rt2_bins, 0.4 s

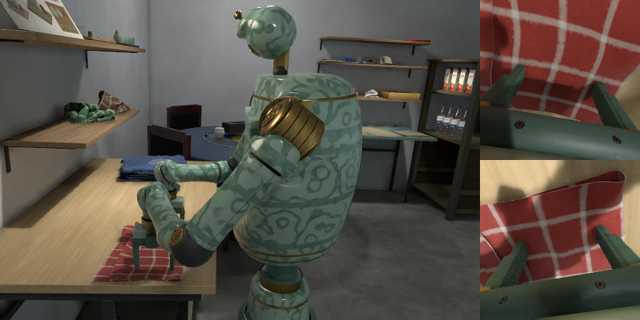R 375 -223 814, 1 1 -100, -100 -1 -1, 90. L 373 3 814, 0 0 -100, -100 -2 0, 90. Base. Camera 179 956 1397, -4 -96 -26, -100 3 5

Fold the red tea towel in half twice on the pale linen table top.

0 140 126 128 129 129 154 47 116 123 128 128 128 154 47 128 128 128
